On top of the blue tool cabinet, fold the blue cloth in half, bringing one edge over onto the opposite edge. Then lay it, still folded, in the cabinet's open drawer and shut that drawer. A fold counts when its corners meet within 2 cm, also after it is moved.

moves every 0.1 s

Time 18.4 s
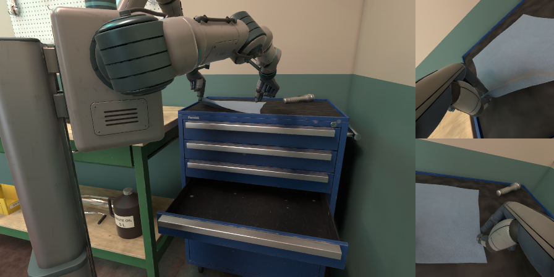C518 R555537515468590528567501574000t516542623i516565623m506536587r491532578l482532570e521486403 L491538536502600503470503405000t515456619i517442621m507468570r492471564l483469556e460433453

Rt497499499i500499500
Ri500497499
hold
Rt498499500i500499500
Rt498498500i500504500
hold
Ri500501500
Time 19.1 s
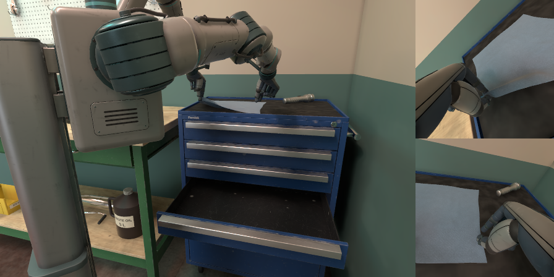C518 R555537515468590528567501574000t516540622i516566623m506536587r491532578l482532570e521486403 L491538536502600503470503405000t515456619i517442621m507468570r492471564l483469556e460433453

Rt498499500i500497500
Rt498499500i500497500
Rt498499500i499500500
R499501499t498484500i499509501
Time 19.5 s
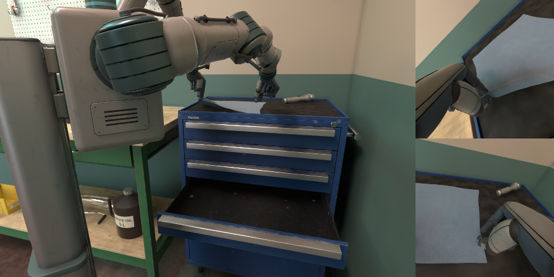C518 R555537515468590528567501574000t515539622i515564622m506536587r491532578l482532570e521486403 L491538536502600503470503405000t515456619i517442621m507468570r492471564l483469556e460433453

R495504498499500500500
R492508496t500487500
R492510496
R494511497500499500500
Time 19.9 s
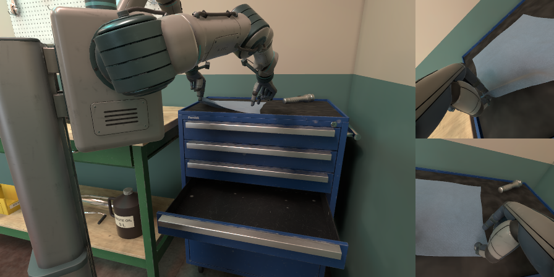C518 R552540514468591527567502574015t514524622i515572623m506536587r491532578l482532570e522483401 L491538536502600503470503405000t515456619i517442621m507468570r492471564l483469556e460433453

R497512499
R499513500
R500513500
R500510500
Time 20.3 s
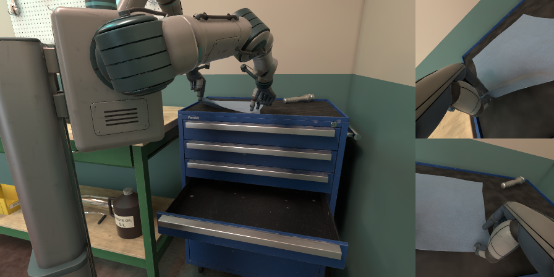C518 R551546513468591527567502574015t514524622i515572623m506536587r491532578l482532570e523485402 L491538536502600503470503405000t515456619i517442621m507468570r492471564l483469556e460433453

R500505500
hold
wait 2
R500501500
R500503500
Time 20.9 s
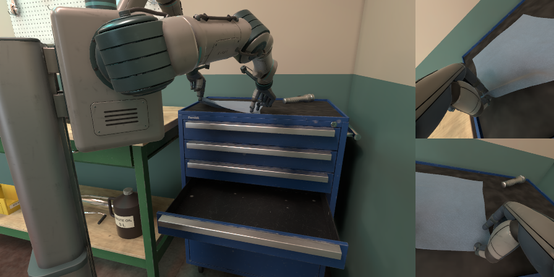C518 R551547513468591527567502574015t514524622i515572623m506536587r491532578l482532570e523485402 L491538536502600503470503405000t515456619i517442621m507468570r492471564l483469556e460433453

R500504500
R500504500
R499505500
R499506500i500500499
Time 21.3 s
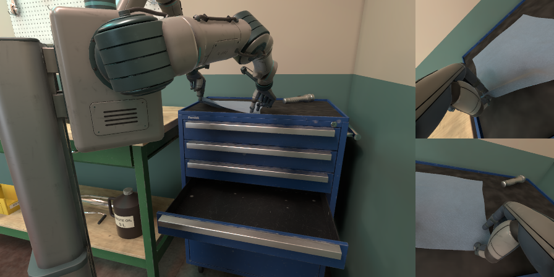C518 R552547513468591527567502574015t515524622i515572623m506536587r491532578l482532570e523486402 L491538536502600503470503405000t515456619i517442621m507468570r492471564l483469556e460432453

hold
Ri500498499
Ri500501500
Rt500510498i501492500m500499498r500499498l501500499
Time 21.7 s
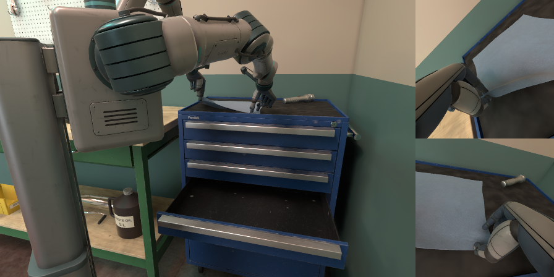C518 R552547513468591527567502574014t516524622i515571622m506536587r491532578l482532570e523486402 L491538536502600503470503405000t515456619i517442621m507468570r492471564l483469556e460433453

Rt501520494i502482497m501498496r500499496l501499496
Rt503529489i504473492m501498496l502499496
Rt502519493i503480494m501498496r500499496l502499496
Rt500503500i500497500m500498496r500499496l502500496
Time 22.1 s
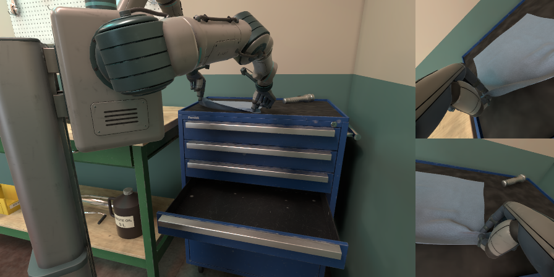C518 R552548513468591527567502574000t517541617i518555620m507534583r491530574l483531565e523486402 L491538536502600503470503405000t515456619i517442621m507468570r492471564l483469556e460433453

Rt499498502i499503501m500498496r500499496l501499496
Rt499496502i498506501m500499496r500499496l501499496
R500504501t499500502i499502500m500499496r500499496l500499496
Rt499500502i499503501r500499496l500500498
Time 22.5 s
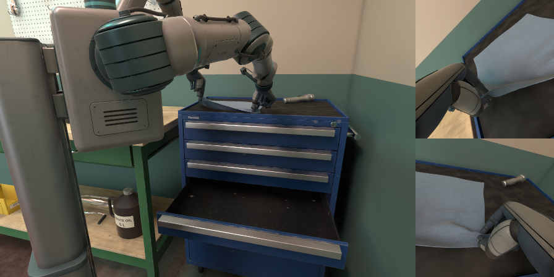C518 R551548513468591527567501574000t516539619i517557621m507532578r492529570l483530560e523486402 L491538536502600503470503405000t515456619i517442621m507468570r492471564l483469556e460433453

R500505500t499499502i499503501m500500498r500500497l500501501
Ri499503501m500501500r500501500l500501504
Rt499497502i500503501m500502502r500501502l500501505
Rm500502504r500501503l500501505
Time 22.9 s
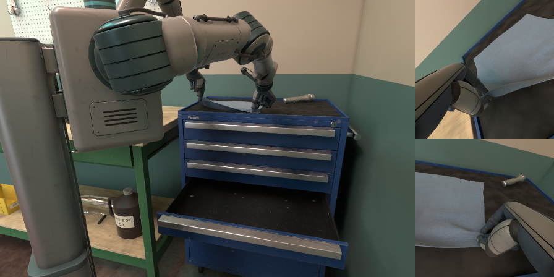C518 R552548513468591527567501574000t517540620i516559622m507534578r492530571l483531563e523486402 L491538536502600503470503405000t515456619i517442621m507468570r492471564l483469556e460433453

R499506500m500501504r500500503l500501505
Rt498498501m500501504r500500502
Rt498498501m500501503r500500502l500500504
Rm500501503
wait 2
Rt498501500i500497499
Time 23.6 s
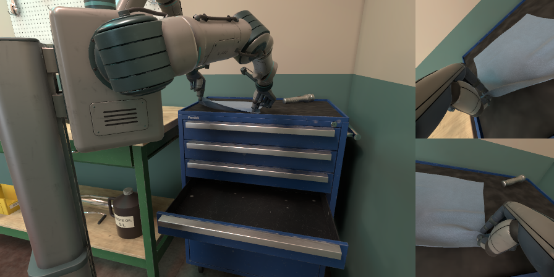C518 R552548513468591527567501574000t517540620i517560622m507535584r492530576l482531568e523486402 L491538536502600503470503405000t515456619i517442621m507468570r492471564l483469556e460433453

Rt500510496i502487496m500500499r500500498l500500499
Rt501520491i503477492m500499496r500499496l501500497
R500505501t502524487i504475489m500498496l502499496
Ri503475489m500498496r500499496l502500496
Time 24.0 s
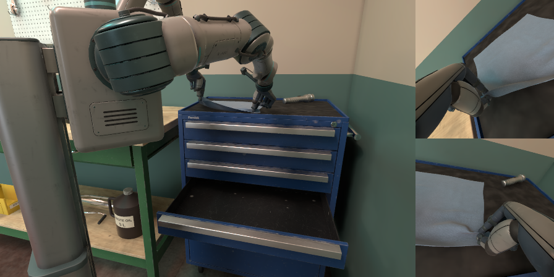C518 R551548513468591527567502574000t518542620i520556621m507534581r492530573l483531564e523486402 L491538536502600503470503405000t515456619i517442621m507468570r492471564l483469556e460433453

R500505501t501527487i501473487m500499496r500499496l501500496
Rm500499496r500499496l501500496
Rm500499496r500499496l500500496
R501506500499500501500m500499496r500499496
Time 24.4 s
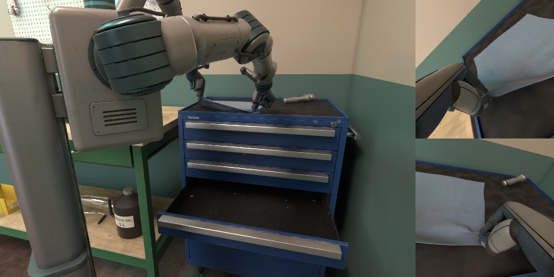C518 R551548513467591527567502574000t517543620i517557621m506534577r492528569l483531559e523486402 L491537536502600503470503405000t515456619i517442621m507468570r492471564l483469556e460433453

R501506500m500499496r500499496l500500498
Rm500499496r500500496l500500498
Rm500499496
Rm501499496
R500505500m501500496r500501498
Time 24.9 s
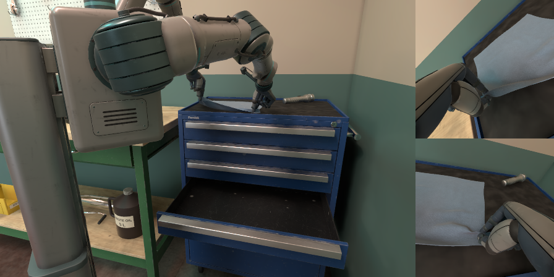C518 R551548513467590527567502574000t516544620i517557621m507532572r492528565l483531557e523486402 L491538536502600503470503405000t515456619i517442621m507468570r492471564l483469556e460433453

hold
Rr500501498
R501506500
hold
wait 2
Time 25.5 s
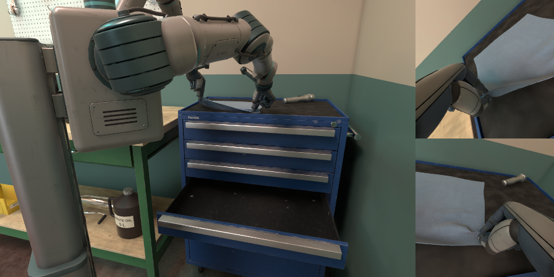C518 R551548513467590527567502574000t516544620i517558621m507533570r492529564l483531556e523486402 L491537536502600503470503405000t515456619i517442621m507468570r492471564l483469556e460433453

R501496500
R501490500
R501483500t502522489i504474489
R500479500t501514494i502482494
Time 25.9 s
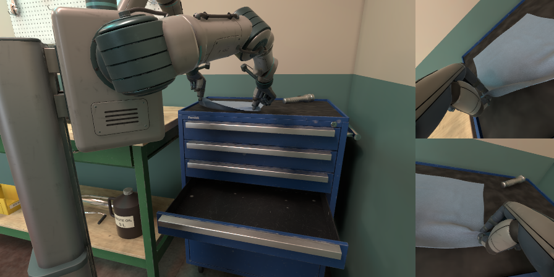C518 R551544513467591526567503574000t516544620i517558621m507533570r492529564l483531556e523483401 L492538537502600503470503405000t515456619i517442621m507468570r492471564l483469556e460433452

R499481500t501510496i502486496
R499487500
R500494500t501511496
hold
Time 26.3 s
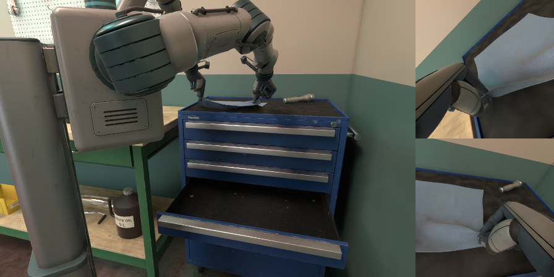C518 R551538513467591526567503574000t516543621i518557621m507533570r492529564l483531556e523480401 L491538536502600503470503405000t515456619i517442621m507468570r492471564l483469556e460433453

hold
hold
hold
R500500500e504504497
Re508509495
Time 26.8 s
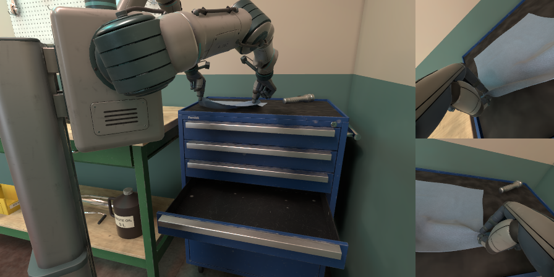C518 R551538513467591526567503574000t516543621i518557621m507533570r492529564l483531556e523481400 L491538536502600503470503405000t515456619i517442621m507468570r492471564l483469556e460432453

Re508511496
R500500500e507512495
Re507513495
Re507515496
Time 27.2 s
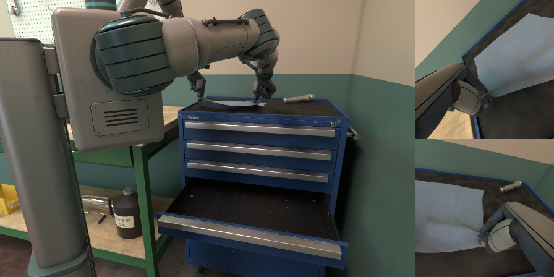C518 R551538513467591526567503574000t516543621i518557621m507533570r492529564l483531556e527486398 L491538536502600503470503405000t515456619i517442621m507468570r492471564l483469556e460433452

Re505514496
R501500500e504515496
Re503516497
Re503518499
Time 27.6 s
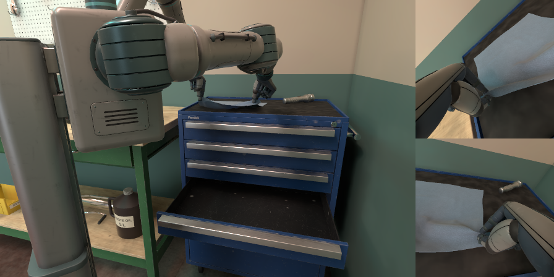C518 R551538513467591526567503574000t516543621i518557621m507533570r492529564l483531556e529492397 L491538536502600503470503405000t515456619i517442621m507468570r492471564l483469556e460433452

R500500501e501518499 Le499500502
R500498500501500500500e501515499 L500499500
R498490500501502500500 L500490502501502499500e497498495
R498480498502504499500 L500479504501504499500e496497489
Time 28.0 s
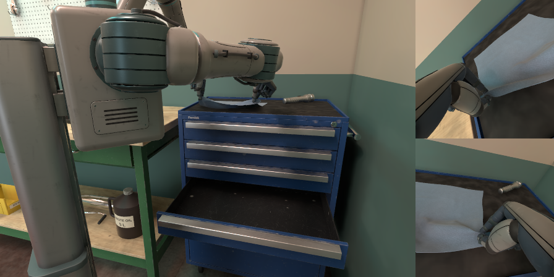C518 R551536513467590527568503574000t516543621i518557621m507533570r492529564l483531556e529498396 L491536537502600503469504405000t515456619i517442621m507468570r492471564l483469556e459432452

R495466497502507498500 L499467507500507500500e495496484
R493456496503509498500 L498457509500508500500e492495484
R491449497503510498500 L498450511501509499500e489494485
R491448496503511497500t501514494i502483494 L499448511501510499500e488493489
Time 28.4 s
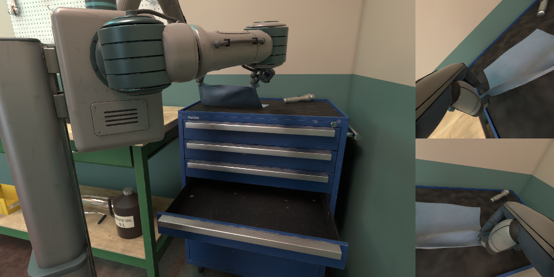C518 R549519512473590535576498565000t516543621i518557621m507533570r492529564l483531556e533489392 L491519540503600504458505409000t515456619i517442621m507468570r492471564l483469556e456430445

R489446496504511496500t501512495i501486495 L500447512503510499500e485493493
R488447496504512496500t501514494i501483494 L500447513505510498500e483493495
R487448496505513495500t500512495i500485495 L500448513506509497500
R486448496505513494500t501513495i502485495 L501447513507509497500
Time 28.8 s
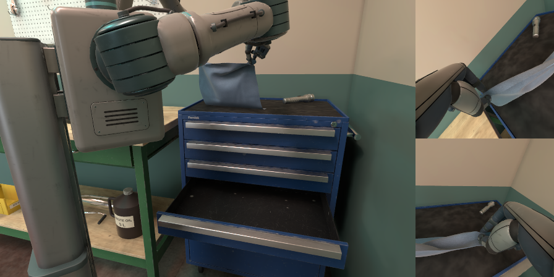C518 R544496510486588545586488549000t515543621i516558621m507533570r492529564l483531556e531474390 L491496546506599510446512417000t515456619i517442621m507468570r492471564l483469556e450427443

R485451495505513494500t501511496i502486496 L500450514508509496500e487496500
R483453495505514494500 L501453514509508496500e494498500
R483459495504516493500 L502459513507503495500e498500500
R482468496503516492500t502512495 L503467512505499494500
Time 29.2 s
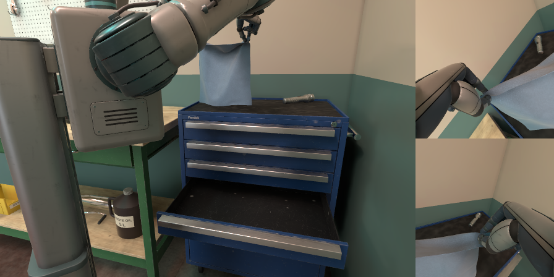C518 R538475507505585552593477528000t515543621i517557621m507533570r492529564l483531556e523461390 L491475552513597520439524425000t515456619i517442621m507468570r492471564l483469556e446426443

R484480497503515492500t502516493i503484494 L502481512504497495500
R488492499502514493500t502514494i503485495 L502493511504499496500
R495508502501510495500t502513495i502487496 L505508509503506498500e494499513
R502520505500506496500 L509519508501512500500e492500522
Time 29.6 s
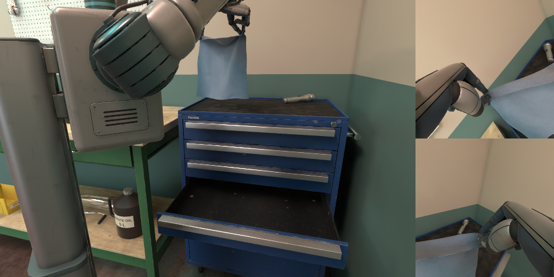C518 R533471506524581553594467509000t516543621i518557621m507533570r492529564l483531556e514456394 L492471556519595525439531427000t515456619i517442621m507468570r492471564l483469556e444426446

R509528508500502498500 L513526510500513500500e497503527
R515530511501500499500e507516507 L515530513500511499500e505506527
R520531515503499500500e510522508 L519531515501507497500e515509525
R524532517504497500500e510524508 L523532517501504496500e516512527
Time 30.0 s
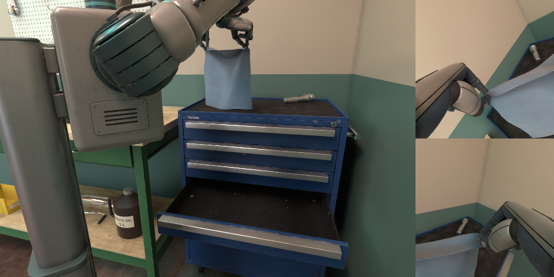C518 R539483511527580554593465507000t515543621i517557621m507533570r492529564l483531556e516462397 L498483562524595522429533438000t515456619i517442621m507468570r492471564l483469556e446428457

R526533518504496501500t502514494i503485495e508523507 L525532519501503495500e509513531
R526532518504496501500t502517492i503482493e505522508 L525532519501502495500
R526532519506495500500t503520491i504479492e506524507 L524532519501501496500
R525533518508494500500t503522489i504476490 L524532519502501497500
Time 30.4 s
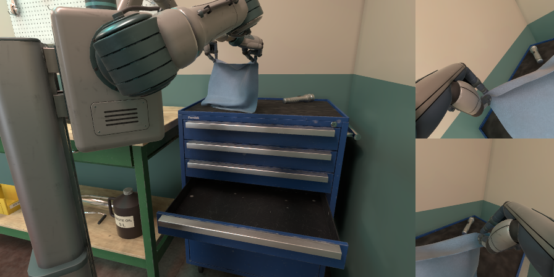C518 R550497520522576561593465510000t515543621i516557621m507533570r492529564l483531556e519473401 L509497571530593523429538441000t515456619i517442621m507468570r492471564l483469556e450434471

R527534517508493501500t504525487i505474488 L525533518
R526535516508493501500t505527485i506471487 L525534517501500499500
R519537513505494501500i506471486 L519536513
R510539508500495501500t504527485 L510539508500499501500
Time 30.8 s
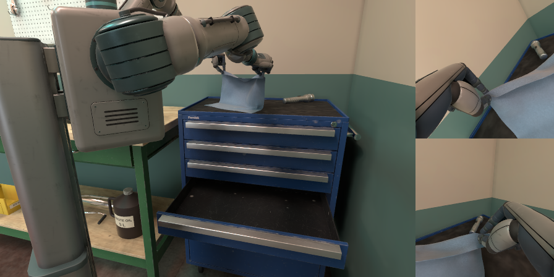C518 R559513528514571569593466516000t515543621i517557621m507533570r492529564l483531556e520483404 L518512578531592524429539442000t515456619i517442621m507468570r492471564l483469556e453444483

R498536499495498503500 L498536499498499504500
R489531491491501505500t504524487i505474488e503509500 L488531491496500506500
R484523487489504507500t503520490i504478491e502506499 L484524486495500508500
R483517487489505508500t503518492i504480493e499501500 L484517487494500508500
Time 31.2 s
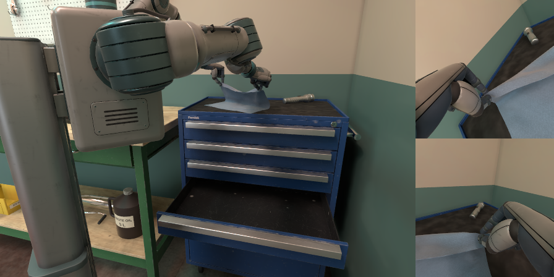C518 R556526525510579561595474519000t515543621i517557621m507533570r492529564l483531556e520488404 L515526576524595519426530439000t515456619i517442621m507468570r492471564l483469556e455447485

R486512490492503506500t502515493i503483494e500498501 L487512490495500507500
R491507495495502504500t503518492i504480493e499499500 L491508494496500505500
R496503497497501502500t502516493i503482494
R499501499t502512495i502486496 L499501499
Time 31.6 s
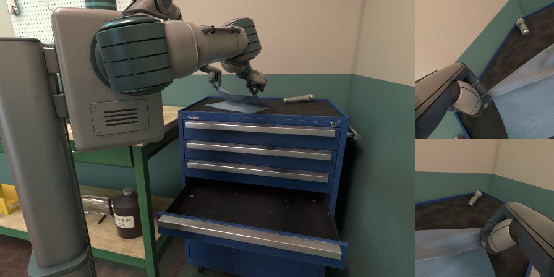C518 R552530522507584553597481517000t515543621i516557621m507533570r492529564l483531556e520488405 L511530572517598513425521438000t515456619i517442621m507468570r492471564l483469556e458447483

hold
hold
hold
hold
R496504496499499502500 L494503496499500502500
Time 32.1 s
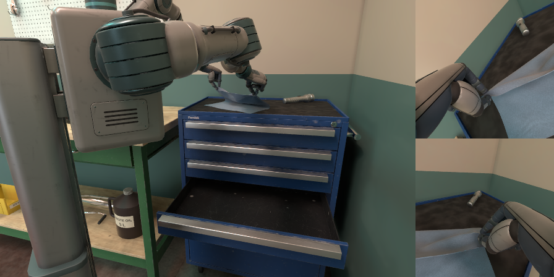C518 R552530522507585553597481517000t515543621i516557621m507533570r492529564l483531556e520488405 L511530572517598513425521438000t515456619i517442621m507468570r492471564l483469556e458447483

R491507492498498504500 L487507492497499504500
R489509489497497506500 L483509488496499506500
R487512488496495507500 L480510487495498507500
R488513488496495507500 L481512487495498507500
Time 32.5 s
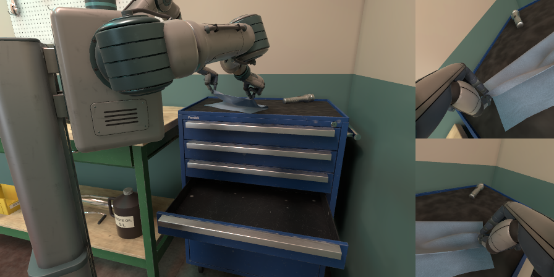C518 R547535517498587549597490523000t515543621i516557621m507533570r492529564l483531556e524487401 L504534567509599508425512435000t515456619i517443621m507468570r492471564l483469556e459445480

R490513490496496506500 L484513490495498506500
R494514495497497505500e505507497 L491514494496499505500
R498515499498498504500e502510499 L496515498497499504500
R502515500498498503500e500509502 L500514501498500503500
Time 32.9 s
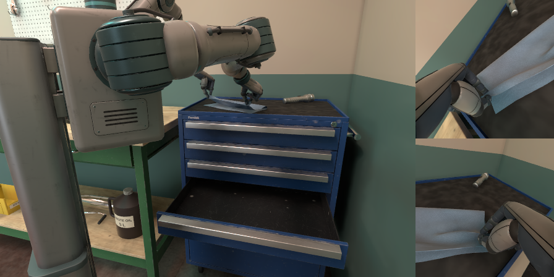C518 R544541514489589545596498528000t515543621i517557621m507533570r492529564l483531556e527489399 L499540564502600502426502433000t515456619i517443621m507468570r492471564l483469556e462446479

R502513501i502487496r499500499e499508502 L502512502498500502500r499500499l500500501
R501507501t501505497i501493498m500500503r499500503l500500502 L502507501t502486493i503519492m500500503r499500503l500500502
Rt500491500i499506501m499499508l500500505 L500503500t500506500i500500499m500498511r499501506l500499509
Rt500481501i498515502m499502510r499501509l500501512 Lt499520502i498487501m500498510r500499508l500499512
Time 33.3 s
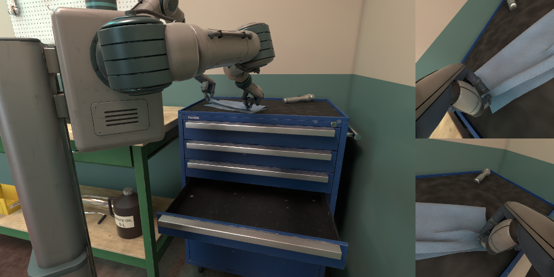C518 R545544515487589544596500529000t515541621i517557621m507533573r492529566l482531558e527491399 L500543564500600500426500433000t517457619i520443621m507468573r492471567l483469559e463448480

Rt500480501i498517502m499503513l500501508 Lt498522503i496483502m500499509r500499506
Rt500486501r500501505 Lt499519502i496485502m499497508r500499504
Ri500504500m500501503r500501503l500501502 Lt499508501i498494501m499497507r499499503l500499504
Rt500499500m500501503r500501503l500501502 Lt500502500m500497504r499499503
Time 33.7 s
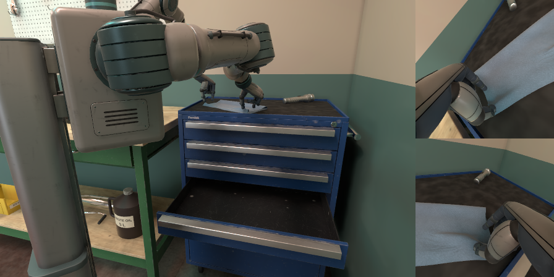C518 R545544514487589544596500529016t515522622i515573623m506535585r492530574l482531566e527491399 L500543564500600500426500433018t515478622i515426623m506465585r492470575l482469568e463448480

Rr500501503l500501502 Lt500499500m500499502r500499503
Rr500501503l500501502 Lr500499502l500499502
Rl500500504
Rr500500501l500500503
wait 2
R500499500 L500499500
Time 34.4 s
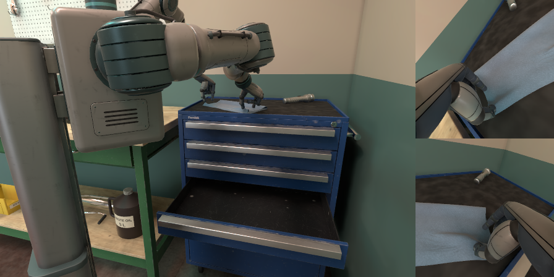C518 R545544514487589544596500529017t515522622i515572623m506536587r491531579l482532570e527491399 L500543564500600500426500433017t515478622i515427623m506464587r491468578l481467570e463448480

R500491500 L500493500
R501482501 L501487501
R504475503 L502482502
R507473506 L504480503
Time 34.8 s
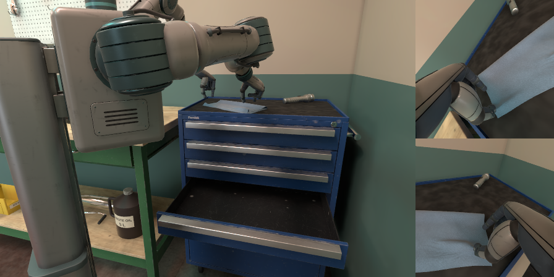C518 R546536515487589544596499529017t515522622i515572623m506536587r491531579l482532570e526488399 L500537565500600500426500433017t515478622i515427623m506464587r491468578l481467570e463447479

R508475507 L506482504e506499493
R509479507 L506485505
R506488504 L503492503
L501497501
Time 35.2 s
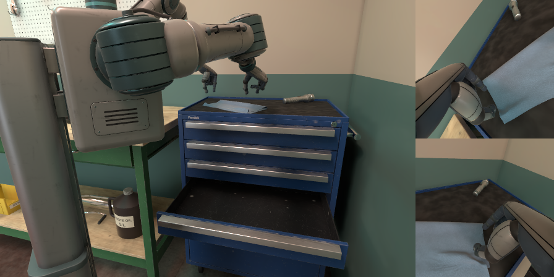C518 R548529518487589544596500529017t515522622i515572623m506536587r491531579l482532570e523486402 L502532566500600500426500433017t515478622i515427623m506464587r491468578l481467570e465447477

hold
hold
R496509497500501498500t500501500i500499500e504502496
R491518493501502496500t501509498i501492499m500500498r500500498l501500499e509503492
R487525490502503494500t500502500i500499500m500500499r500500499l500500501e510502491
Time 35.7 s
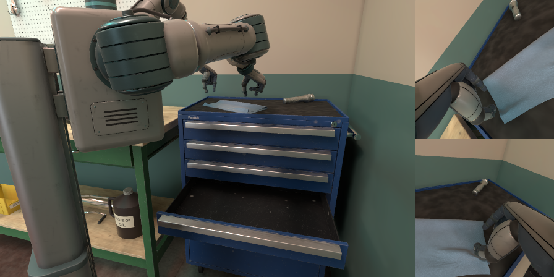C518 R547532516490589544596497527014t515524622i515570623m506536587r491531578l482532570e525486400 L502532566500600500426500433017t515478622i515427623m506464587r491468578l481467570e465447477

R485528489502503493500t501511497i501490498m500499498r500499497l501500499e507500492
R488525491501502495500t500498500i500503500m500500501r499500500l500500501e503501498
R492521494500502497500t501507498i501494499m500499499r500499498l501500499e501505500
R497517498t501511497i501490498m500498496r500499496l501499497
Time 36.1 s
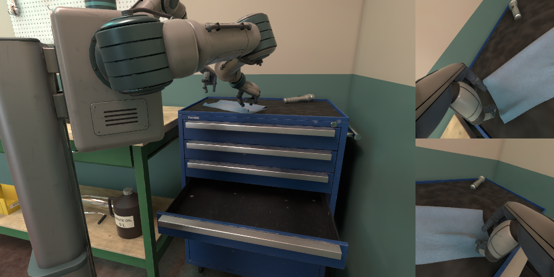C518 R542543512499588547596488524007t516529621i516567622m506536586r491531578l482532570e527487398 L502532566500600500426500433017t515478622i515427623m506464587r491468578l481467570e465447477

R499514500t501516495i502484496l502499496
R500507500m500498496r500499496l502499496
Rt498486504i498513503m500501503r500501503l500501502
Rm500501503r500501503l500501503
